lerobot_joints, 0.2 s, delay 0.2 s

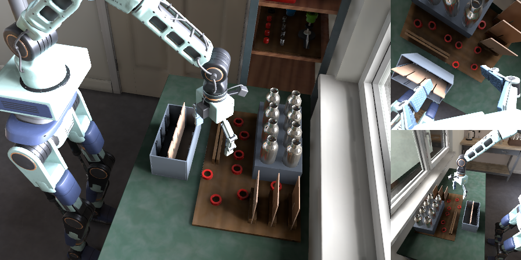R joints 16 41 14 93 -10 47 -47, 570 -48 207, 2 3 -100, 75 -66 -1, 132. Torso joints 452. Base. Camera 669 -811 1101, -13 65 -75, 98 21 1
{"j1.pos": 16.2, "j2.pos": 40.9, "j3.pos": 14.4, "j4.pos": 92.8, "j5.pos": -10.3, "j6.pos": 46.7, "j7.pos": -47.0, "grip.pos": 95, "t1.pos": 451.5, "forward.pos": 0.0, "left.pos": 0.0, "turn_left.pos": 0.0}

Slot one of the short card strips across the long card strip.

{"j1.pos": 16.2, "j2.pos": 47.3, "j3.pos": 10.8, "j4.pos": 81.0, "j5.pos": -6.2, "j6.pos": 48.9, "j7.pos": -37.2, "grip.pos": 95, "t1.pos": 451.5, "forward.pos": -0.1, "left.pos": -0.2, "turn_left.pos": 0.0}
